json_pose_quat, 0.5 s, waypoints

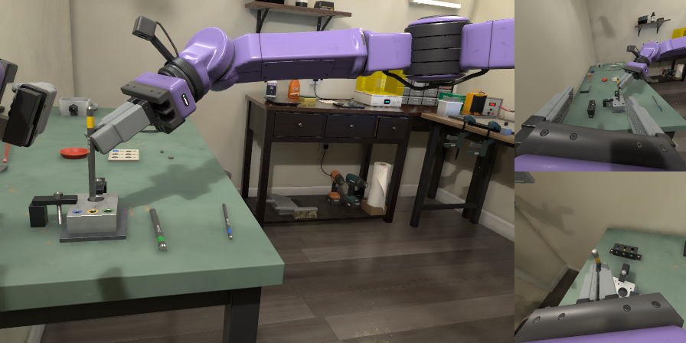R 669 -36 128, 22 84 -50, 97 -26 0, 7. L 560 172 225, 74 -67 -9, -66 -68 -33, 94. Camera 266 307 259, 44 -85 -30, -87 -48 8
{"right": {"position": [0.669, -0.036, 0.128], "rotation": [0.306, -0.686, -0.528, -0.397], "gripper": 0.007}, "left": {"position": [0.560, 0.172, 0.225], "rotation": [0.135, 0.635, -0.378, 0.660], "gripper": 0.094}}

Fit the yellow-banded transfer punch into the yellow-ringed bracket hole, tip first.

{"right": {"position": [0.669, -0.035, 0.124], "rotation": [0.300, -0.685, -0.531, -0.399], "gripper": 0.005}, "left": {"position": [0.559, 0.172, 0.225]}}
